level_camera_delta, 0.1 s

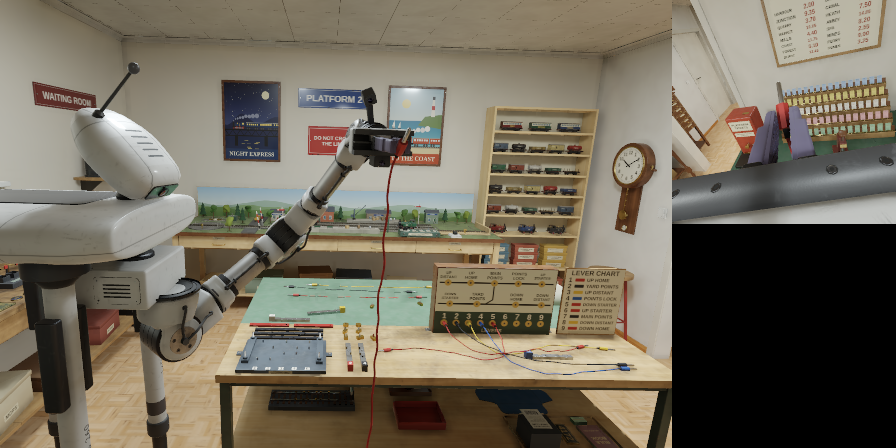R 102 -3 640, 19 8 -98, -98 0 -19, 14. Base. Camera 766, 1 20 98, 100 -3 0

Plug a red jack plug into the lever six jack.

R500500500500500500486 B503498504
